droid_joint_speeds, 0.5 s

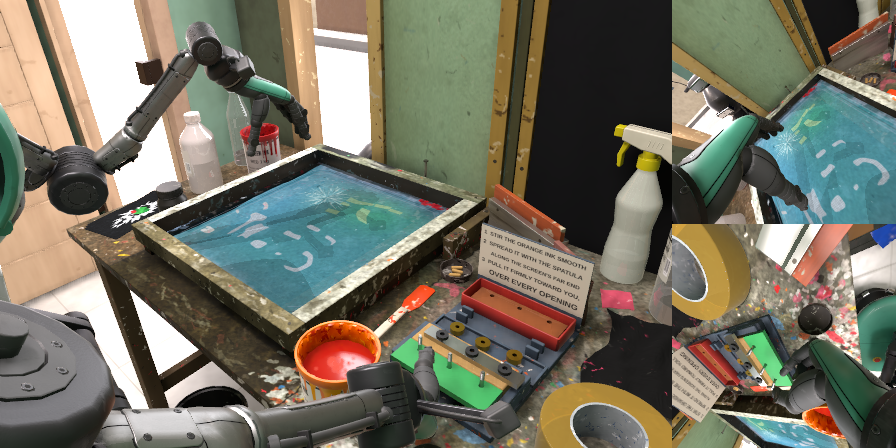R joints 13 89 -48 104 135 -14 107, 465 -365 95, 78 61 -14, -8 -12 -99, 9, tips 15 29 124, 15 64 125, 6 43 74, -10 40 66, -21 39 60. L joints 38 7 -18 107 5 -99 20, 555 125 234, 0 0 -100, -100 0 0, 96, tips 15 12 123, 21 -106 124, 4 -106 125, -13 -107 122, -28 -104 102. Torso joints 260. Base. Camera 118 -705 597, 48 72 -51, 81 -58 -7

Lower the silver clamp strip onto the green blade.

[0.13, -0.10, 0.19, -0.22, -0.27, -0.40, -1.05, 0.90, 0.000, 0.000, 0.000, 0.000, 0.000, 0.000, 0.000, 0.000, 0.000, 0.000, 0.000, 0.000, 0.000, 0.000, 0.000, 0.00, 0.00, 0.00, 0.00, 0.00, 0.00, 0.00, 0.00, 0.000, 0.000, 0.000, 0.000, 0.000, 0.000, 0.000, 0.000, 0.000, 0.000, 0.000, 0.000, 0.000, 0.000, 0.000, 0.000, 0.000, 0.000, 0.000]
